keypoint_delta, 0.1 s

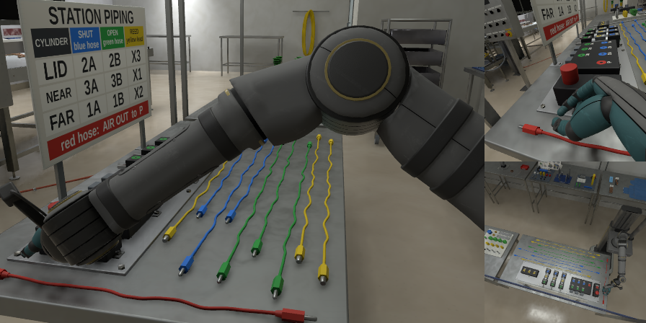R -299 310 538, -80 58 16, 23 5 97, 0, tips 13 30 102, 14 47 103, 5 37 62. Base. Camera 357, 0 31 95, 100 0 0

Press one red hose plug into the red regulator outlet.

R500500500498499490502500511t499492502i498509503m500500501 B500500500
